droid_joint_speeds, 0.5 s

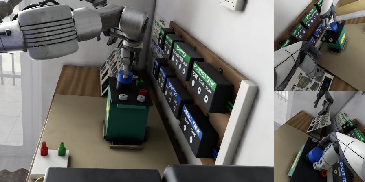R joints 101 49 -80 97 114 -53 -13, 650 2 271, 1 -2 -100, 20 98 -1, 59, tips 12 13 134, 26 88 135, 7 88 136, -11 43 71. L joints 106 88 -87 124 102 -58 24, 571 271 316, -7 5 -100, -82 57 9, 44, tips 14 -21 134, 26 -81 136, 6 -80 135, -11 -44 71. Torso joints 655. Base. Camera 516 -941 623, 18 90 -40, 98 -13 14

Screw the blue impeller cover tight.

[-0.14, -0.61, 0.50, -1.10, 0.45, -1.47, -2.04, 0.43, 0.000, 0.000, 0.000, 0.000, 0.000, 0.000, 0.000, 0.000, 0.000, 0.000, 0.000, 0.000, 0.00, 0.00, 0.00, 0.01, 0.00, 0.00, 0.01, 0.58, 0.000, 0.000, 0.000, 0.000, 0.000, 0.000, 0.000, 0.000, 0.000, 0.000, 0.000, 0.000, 0.000, 0.000, 0.000, 0.000]
